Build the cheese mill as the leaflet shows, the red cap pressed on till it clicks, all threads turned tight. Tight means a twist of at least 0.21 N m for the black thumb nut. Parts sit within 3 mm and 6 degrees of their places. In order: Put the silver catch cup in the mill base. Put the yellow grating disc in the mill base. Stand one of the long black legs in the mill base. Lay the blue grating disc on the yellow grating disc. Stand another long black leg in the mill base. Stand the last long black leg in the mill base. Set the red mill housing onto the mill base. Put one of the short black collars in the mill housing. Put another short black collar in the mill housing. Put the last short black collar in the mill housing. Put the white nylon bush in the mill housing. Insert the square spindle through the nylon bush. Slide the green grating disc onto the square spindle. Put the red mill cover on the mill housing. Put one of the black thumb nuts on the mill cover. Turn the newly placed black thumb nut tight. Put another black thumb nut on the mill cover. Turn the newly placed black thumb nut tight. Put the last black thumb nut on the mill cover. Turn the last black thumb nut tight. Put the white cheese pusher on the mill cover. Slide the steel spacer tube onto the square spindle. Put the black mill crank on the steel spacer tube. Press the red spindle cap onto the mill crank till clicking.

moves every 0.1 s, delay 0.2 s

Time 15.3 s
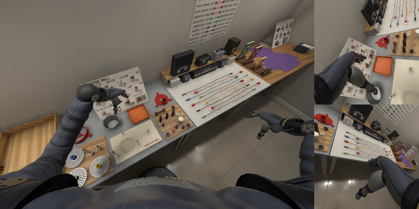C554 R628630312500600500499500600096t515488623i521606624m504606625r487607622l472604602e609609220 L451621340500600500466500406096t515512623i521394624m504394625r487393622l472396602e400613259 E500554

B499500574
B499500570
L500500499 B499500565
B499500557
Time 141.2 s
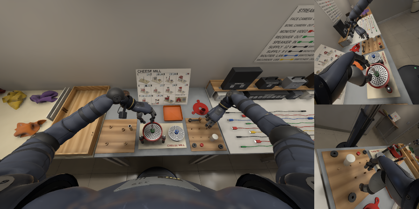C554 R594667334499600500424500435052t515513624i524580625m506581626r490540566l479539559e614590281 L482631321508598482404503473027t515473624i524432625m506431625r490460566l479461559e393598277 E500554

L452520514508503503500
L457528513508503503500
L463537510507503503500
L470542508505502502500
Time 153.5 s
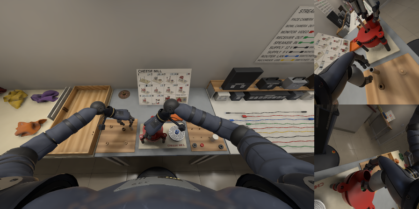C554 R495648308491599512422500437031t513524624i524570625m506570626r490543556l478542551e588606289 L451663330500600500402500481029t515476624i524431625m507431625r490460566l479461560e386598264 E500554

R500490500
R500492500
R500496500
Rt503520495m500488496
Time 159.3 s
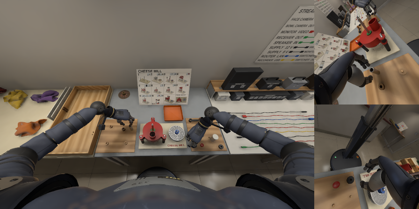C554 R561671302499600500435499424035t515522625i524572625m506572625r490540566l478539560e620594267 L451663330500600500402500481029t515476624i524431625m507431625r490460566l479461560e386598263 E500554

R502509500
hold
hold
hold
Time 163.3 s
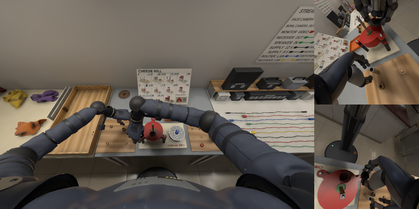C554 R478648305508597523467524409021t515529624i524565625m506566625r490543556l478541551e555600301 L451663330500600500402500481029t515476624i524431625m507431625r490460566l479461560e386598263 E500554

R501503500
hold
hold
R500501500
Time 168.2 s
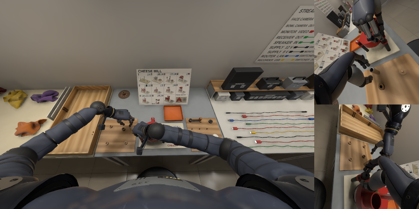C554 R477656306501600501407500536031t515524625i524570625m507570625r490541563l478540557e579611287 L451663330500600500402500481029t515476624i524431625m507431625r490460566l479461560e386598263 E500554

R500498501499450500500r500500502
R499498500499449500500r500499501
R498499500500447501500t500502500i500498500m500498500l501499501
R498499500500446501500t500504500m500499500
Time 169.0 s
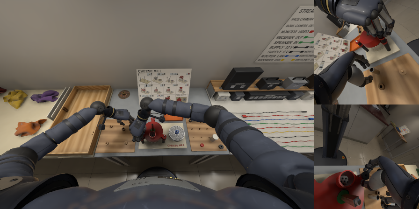C554 R477656307499600500461500408027t515526625i524568625m506569625r490540566l479539560e555593307 L451663330500600500402500481029t515476624i524431625m507431625r490460566l479461560e386598263 E500554

R500499499500511500500t501517495i499491498m499492497l501500497
R501499499500532500500r500500497
R501499499500545500500r500500497l501501497
R500499499500552500500t503516496m500495499e547511488
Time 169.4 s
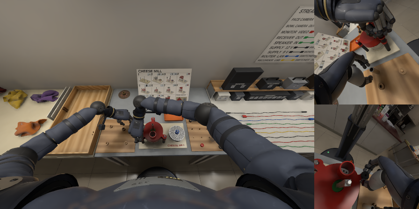C554 R477656307499600501467500406022t514529624i524566625m506565624r490540563l479539557e557594306 L451663330500600500402500481029t515476624i524431625m507431625r490460566l479461560e386598263 E500554

R500499499500554501500r500500497
R500499499500552501500r500500497l500500498e537517478
R500500499499550501500t504514496l500500498e527526469
R499500499500550501500t504512496i499493498m500495498r500501498l500500498
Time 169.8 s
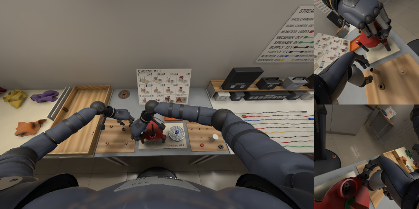C554 R477656307500600501410500456021t513530624i524566625m506566625r491540560l479540554e575600299 L451663330500600500402500481029t515476624i524431625m507431625r490460566l479461560e386598263 E500554

R499500499500551500500t504511497i499494498m500496498l500501498
R499500499500552500500t503510498m500497499r499501499e495537455
R499500499501553500500t504512497m500496499r499501499
R499500499501554500500t504515496i498492498m500495499l500501499e472533454
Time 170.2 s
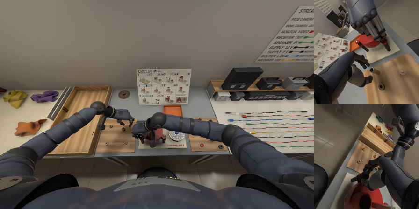C554 R477656307500600499404500529022t514529624i524566625m506565624r491541558l479540552e578614283 L451663330500600500402500481029t515476624i524431625m507431625r490460566l479461560e385598263 E500554

R499500499500554500500m500495498r500501499e463525461
R499500500500554499500t504515496i499491498m500494498r500501499
R499500500500555499500i499491498r500502499e447515466
R499499499500550499500t502508498i499495499m500497499r500501500e451507478
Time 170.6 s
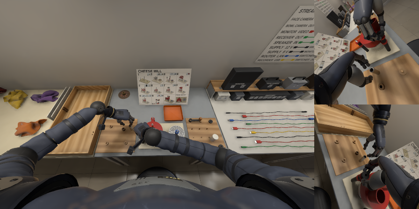C554 R477656307498600499454500589021t514529624i523566625m506565625r490542557l478542551e564626265 L451663330500600500402500481029t515476624i524431625m507431625r490460566l479461560e385598263 E500554

R499499499501539499500t500501500i499500500m500500501r500499500e463499496
R499500500501525499500t500499500i500502500m500502500e477496506
R500500500500511499500i500501500m500501500
hold
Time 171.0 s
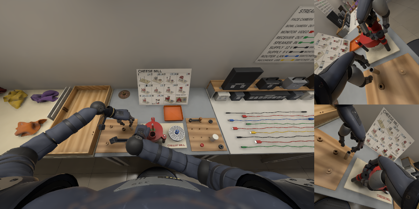C554 R477656306498600501518500598023t514528624i523567625m506566625r490542556l478542551e549627261 L451663330500600500402500481029t515476624i524431625m507431625r490460566l479461560e386598263 E500554

Ri500499500
R500499500500500499500
hold
hold
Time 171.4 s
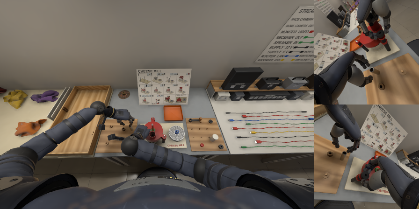C554 R477656306499600500523500597025t514527624i524568625m506567625r490541556l478542551e548626261 L451663330500600500402500481029t515476624i524431625m507431625r490460566l479461560e386598263 E500554

R500500501500489500500t500498500i500502500m500503500e513498513
R500500501500476500500t500497500
R501500501500462500500e540493523
R501500500500452500500m500500499
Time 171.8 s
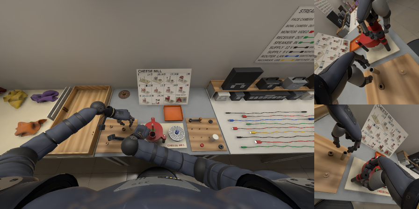C554 R477656307500600501512499599027t514526624i524568625m506568625r490541556l478542551e554626265 L451663330500600500402500481029t515476624i524431625m507431625r490460566l479461560e386598264 E500554

R502500500500447500500t501499500m501500500r500499502l501498502e550480533
R501500499500446500500m500500501
R500500500500446501500m500501501r500499505l500498505
R500499500499446501500i500501500
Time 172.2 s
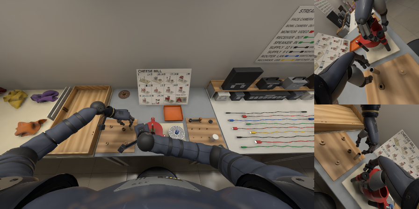C554 R477656307501600501444500583030t514524624i524569626m506570625r490541557l479540552e573618279 L451663330500600500402500481029t515476624i524431625m507431625r490460566l479461560e385598263 E500554

R501499500499448500500
R501500501499450500500r500500502l500500502
R500500502499453501500r500500502
R499498502499456501500r500500502l501500502
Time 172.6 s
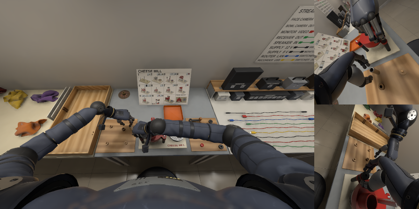C554 R477656306501600501402501518031t515524624i524570626m506570625r490540561l478539556e580601297 L451663330500600500402500481029t515476624i524431625m507431625r490460566l479461560e386598263 E500554

R500499501500456501500r500500502
R500499500500454500500r500500502l501500502
R499499499499451500500t500501500i500499500m500499500r500500502l500500502
R499499499499449500500t500506499i500497499m500497499l500500501
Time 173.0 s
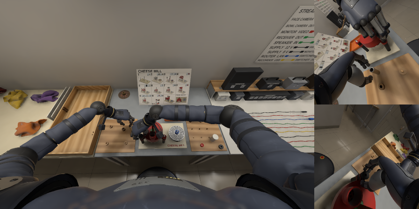C554 R478656307500600501412501452031t515524624i524570626m506570625r490540564l479539558e571591307 L451663330500600500402500481029t515476624i524431625m507431625r490460566l479461560e386598263 E500554

R499499500500449500500t500504500i500495500m500496500l500500501
R499499500500458500500t500502500i500499500m500499500
R499500499499473499500t500506498i500497499m500497499r500500499l500500499
R500500499500497499500t501513496i499494498m500495497r500500497l501500497e495507496
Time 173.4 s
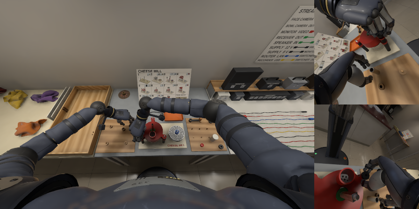C554 R477656307498600501467500406025t515527624i524567625m506567625r490540566l479539559e553588309 L451663330500600500402500481029t515476624i524431625m507431625r490460566l479461560e386598263 E500554

R501500500500520499500t501515496i499493498m500494498
R502500499500538500500i499493498m500495498r500500497l501501497
R501500499500549500500m500495499r500500497l501500497
R501500499500552500500t503514496i499492498m500494498
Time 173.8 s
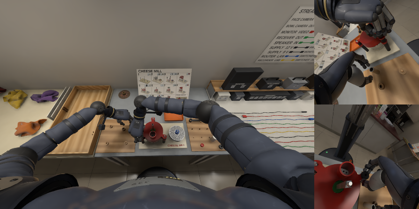C554 R477656307500600500461500408021t514530623i524566625m506566624r490540563l479539557e559592307 L451663330500600500402500481029t515476624i524431625m507431625r490460566l479461560e386598263 E500554

R500500499500552501500t504514496r500500497l500500498
R500500499500550501500m500493498r500500497l500500498
R500500499499548501500e526519477
R500500499500548501500r500501498l500501498
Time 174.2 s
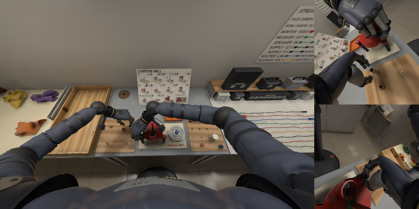C554 R477656307500600501408500461021t514530623i524566625m506565624r491540560l479539554e576597302 L451663330500600500402500481029t515476624i524431625m507431625r490460566l479461560e386598263 E500554

R500500499500548501500
R499500499500550501500
R499500499500553500500r499501499l500501499
R499500499500554500500
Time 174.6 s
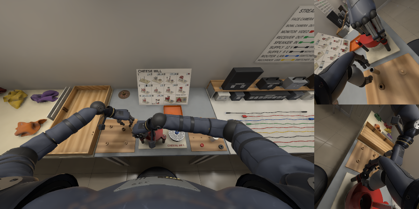C554 R477656307499600500405499530021t515530623i524566625m506565624r491541557l479540552e580610287 L451663330500600500402500481029t515476624i524431625m507431625r490460566l479461560e385598263 E500554

R499500500501555500500
R499500500501555499500t504515496r500502499l500501500e453525461
R499500500500555499500
R499500500500549499500t502508498i499496499m500497499r500501500
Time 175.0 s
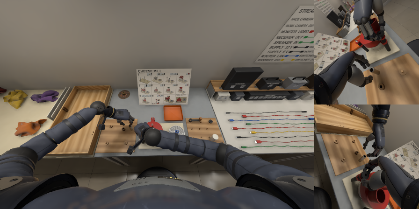C554 R477656307499600500456500590021t515529624i524566625m506565624r490541557l478541551e565624269 L451663330500600500402500481029t515476624i524431625m507431625r490460566l479461560e385598264 E500554

R499500500500538499500t499500500i500501500m500501500r500499500l500499500e462501491
Rt499499500m500502500e485496508
R500500501501494500500t500498500i500502500m500502500r500499500
R500500501501472500500t501498500i500502500m500502500
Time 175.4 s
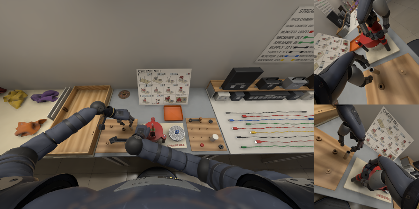C554 R478656307499600500518500598023t514528624i524567625m506566624r490542556l478541551e551626263 L451663330500600500402500481029t515476624i524431625m507431625r490460566l479461560e386598264 E500554

R501500501500456499500e543491525
R501500500500449499500i501500500
R501499500500446500500i500499500e548477535
R500499500500446501500
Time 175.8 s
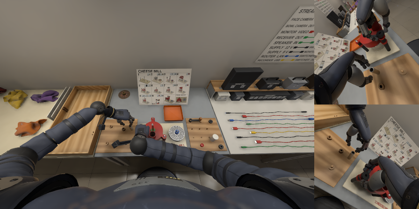C554 R477656307500600500471500596028t515525624i524569625m506568624r490541556l478541551e566622273 L451663330500600500402500481029t515476624i524431625m507431625r490460566l479461560e386598264 E500554

R500500500500446501500i499500500m500501500r500500502l501500501
R500500500499447500500t500499500i500501500r500500504l501498503
R501499500499449500500r500499503e511454547
R501499501499451501500t500498500i500502500m500501500r500499506l500499504
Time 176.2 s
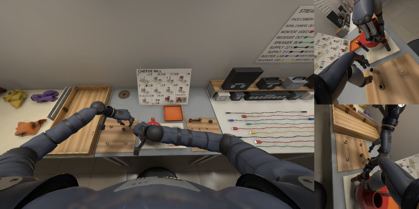C554 R477657306500600501411500545028t515525624i524568625m506568624r490541557l478541552e580608290 L451663330500600500402500481029t515476624i524431625m507431625r490460566l479461560e385598263 E500554

R500499502500454501500m500501501
R499499501500456501500m500501501r500500504
R500499501499456500500l500500502
R500499500499454500500r500500502
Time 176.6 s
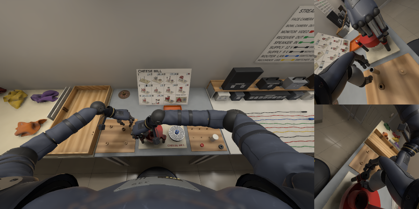C554 R478656306500600501403500476031t514524624i524570625m506570625r490540563l478539556e576592305 L451663330500600500402500481029t515476624i524431625m507431625r490460566l479461560e386598263 E500554

R499499500500451500500t501500500i500501500m500499499l501500503
R499500500500448500500t501505499i500499500m500497499l501500501
R499500500500453499500t500502500m500497500l501500502e453490507
R499499500500463499500t500503501i500497501m500496501l500500501
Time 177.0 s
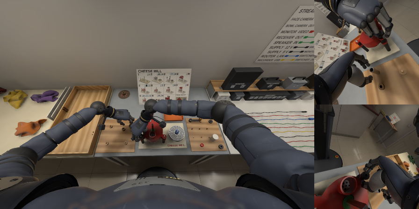C554 R478656307499600501442500419031t515524624i524571625m506570625r490540566l479539559e560589309 L451663330500600500402500481029t515476624i524431625m507431625r490460566l479461560e385598263 E500554

Rt500502501i500497501m500497501e481503497
R500500499499506500500t500503500i500496500m500497500
R502501499500528500500t500504499m500497499
R502500500500544500500t501510498i499496499m500495498r500500498l500500498
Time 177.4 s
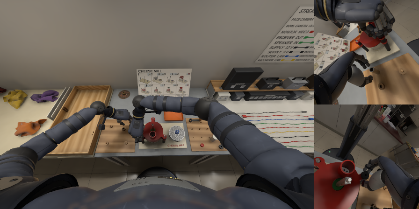C554 R478656307499600500479500402025t515527625i524568626m506566626r490540566l479539560e553589309 L451663330500600500402500481029t515476624i524431625m507431625r490460566l479461560e386598263 E500554

R502500500499552500500t503515496i499494498m500492497r500500497
R501500499499554500500t504515496i499493498l501500497
R501500498500553501500i499492498m499491497r500500497l501501497e540521477
R501500498500551501500t503512497i499493498r500500497e531533465
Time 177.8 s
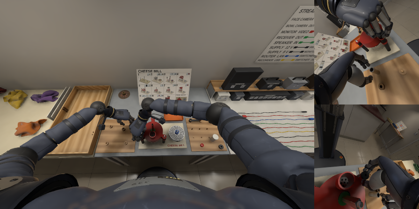C554 R477656307500600500424500435022t514529624i524566625m507565625r490540564l479539558e570594305 L451663330500600500402500481029t515476624i524431625m507431625r490460566l479461560e386598263 E500554

R501500498500550501500m499492497r500500497l500500498
R500500498500551501500t503511497m500493497r500500497l500500498e510534461
R500500498500552500500t502510498i499494499m500494498l500500498
R500500499500553500500r500501497l500501498
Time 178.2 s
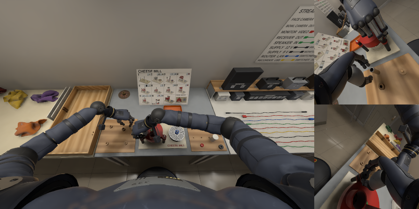C554 R477656307500600500400500505021t514529624i524566625m506564625r490540560l479540555e580608290 L451663330500600500402500481029t515476624i524431625m507431625r490460566l479461560e386598263 E500554

R499500499500554500500l500501498
R499500499500555500500t502509498i499495499m500495498l500501498e466529460
R499500499501555500500t502508498i500497499m500496499r499501499
R499500500501555500500t502506499m500497499l500501499e451518466
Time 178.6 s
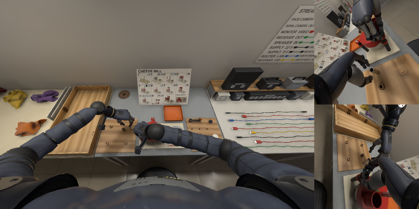C554 R477656307500600499434500575021t514528624i524566625m506564625r491541557l479541552e570622272 L451663330500600500402500481029t515476624i524431625m507431625r490460566l479461560e385598263 E500554

R499500500500552500500t501504499i500498499m500498499r500501500
R499500500500541500500t500501500i499500500m500499500r501500500l500500501e459503485
R499500500501529499500t500499500i499501500m500501500l500499501e474497501
R500500500501515499500t501499500i500502500m500502500r500499500
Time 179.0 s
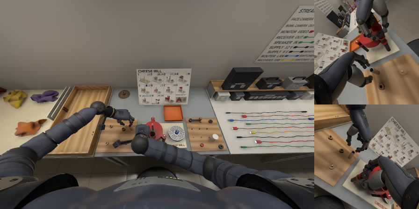C554 R478656307499600499505501600023t514527624i524566625m506565625r490542557l478542551e552627260 L451663330500600500402500481029t515476624i524431625m507431625r490460566l479461560e386598264 E500554

Rt501499500i500502500
R500499500
hold
hold
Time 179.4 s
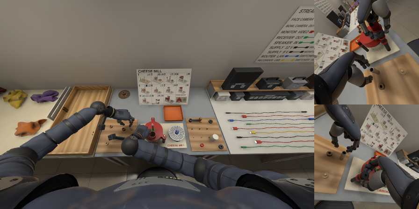C554 R478656306499600500524500597027t514525625i523568625m506566625r491541557l478541552e548626261 L451663330500600500402500481029t515476624i524431625m507431625r490460566l479461560e386598263 E500554

R499500501500489500500t500499500i500501500m500502500e513498513
R499500501500476500500t500498500i500502500m500503500
R501500501500462500500i500502500e540493523
R501500500500451500500t500498500
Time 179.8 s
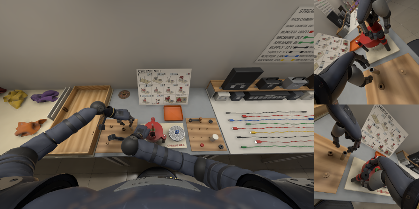C554 R477656307500600501512499599028t514525625i523569625m506568625r491541557l478541552e554625266 L451663330500600500402500481029t515476624i524431625m507431625r490460566l479461560e386598264 E500554

R501500500500447500500t501499500m500501500r500500502l500500502e550480533
R501500499500446500500r500499506l500500503
R500500499499446501500l501499503
R500499500499446501500l500500502
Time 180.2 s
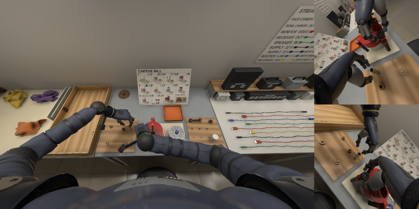C554 R477656307501600501444500583032t515523625i523570625m506570625r491541558l478541553e573618279 L451663330500600500402500481029t515476624i524431625m507431625r490460566l479461560e385598263 E500554

R500499501500449501500r500500502l501498503e517456546
R501499501499452501500r500500502
R501499501499454500500l501499503
R500499501499456501500r500500502e486471527
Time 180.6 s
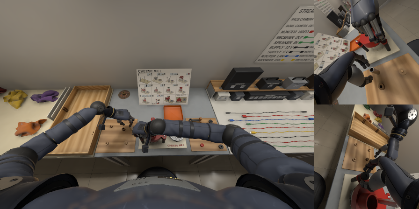C554 R477657306500600501402500519032t515523625i523570625m506570625r491540563l478539557e580600298 L451663330500600500402500481029t515476624i524431625m507431625r490460566l479461560e385598263 E500554

R499499501499456501500
R499499500500454500500l500500501
R499499500500452500500t500503500i500497500m500497500
R499500500499449500500t500506499i500498500m500498499r499501500
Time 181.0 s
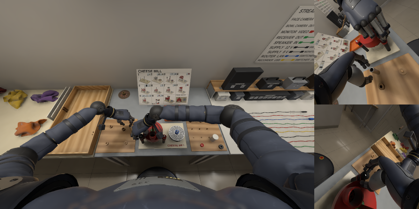C554 R477656307500600501411500454032t515523625i523570625m506570625r491540565l479539559e571591307 L451663330500600500402500481029t515476624i524431625m507431625r490460566l479461560e386598263 E500554

R499499500500449500500t500504500i500497500m500497500r499501501
R499499499500457500500i500499500m500499500
R500499500500471499500t500506498i500496499m500496499r500500499l500500499
R500500500500495499500t501513496i500494498m500494498r500500497l501500497e493506496
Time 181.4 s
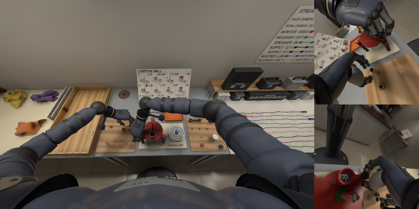C554 R477656307499600501466500406026t515527624i523568625m506568625r490540566l479539560e553588309 L451663330500600500402500481029t515476624i524431625m507431625r490460566l479461560e386598263 E500554

R501500499500518500500t501516495i499493498m500493497
R502500499500536500500t501515496i499492498m500493498r500500497
R501500499500548500500r500500497l501500497
R501500499500553500500
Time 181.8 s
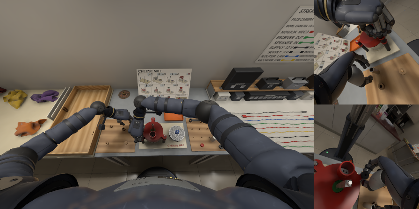C554 R477656307499600501463500407022t515529624i524566625m506565624r490540563l479539557e558592308 L451663330500600500402500481029t515476624i524431625m507431625r490460566l479461560e386598263 E500554

R500500499499554501500t503515496r500500497e543515482
R500500498499552501500r500501497l500500498e535529469
R500500499500551501500e525535462
R500500499500551500500
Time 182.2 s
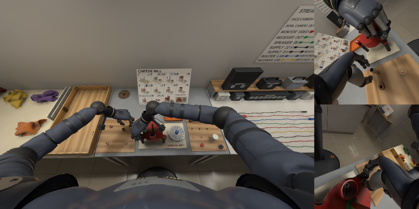C554 R477656307500600500408500460022t515529624i524566625m506565625r490540560l479539554e576600299 L451663330500600500402500481029t515476624i524431625m507431625r490460566l479461560e386598263 E500554

R499500499500551500500r500501498l500501499
R499500499500552501500
R499500499501554501500
R499500499501555500500t503515496r500501499l500501499e468533454
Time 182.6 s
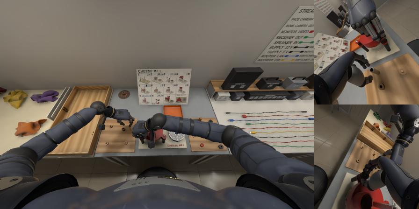C554 R477656307500600499406500534022t515529624i524566625m506565625r490541558l479540553e578614283 L451663330500600500402500481029t515476624i524431625m507431625r490460566l479461560e385598263 E500554

R498500500500555500500
R498500500500555500500e452520464
R498500500500554499500t503514496i499494499m500495498r499501499l500501499
R498500501501547499500t501506498i499497499m500498499e454505483
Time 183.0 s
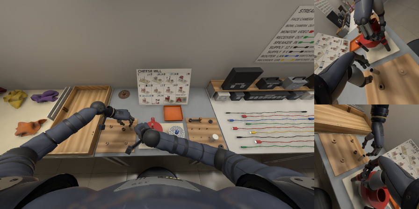C554 R477656307499600499460500591022t515528624i524566625m506565625r490542557l478541551e563626265 L451663330500600500402500481029t515476624i524431625m507431625r490460566l479461560e385598264 E500554

R499500501501535499500t500499500i500501500m500501500r500499500l500500501e469497501
R499500501501513500500t500498500i500502500m500502500r501499501l500499501e493494516
R500500501500490500500t501498500i500503500m500503500
R501500501500469500500t501498500e533494522
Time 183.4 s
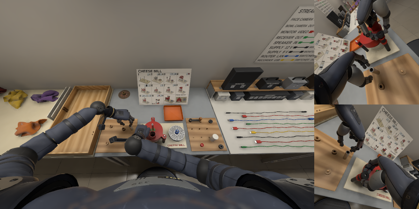C554 R477657307499600500518500598024t514527624i524566625m506566625r490542556l478541551e551626263 L451663330500600500402500481029t515476624i524431625m507431625r490460566l479461560e386598264 E500554

R501500500500454500500i500501500
R501499500501448500500e550482533
R500499500501446500500m500501500r500499502l501500502
R500500500500446500500t500499500i500501500r499499504l501499504
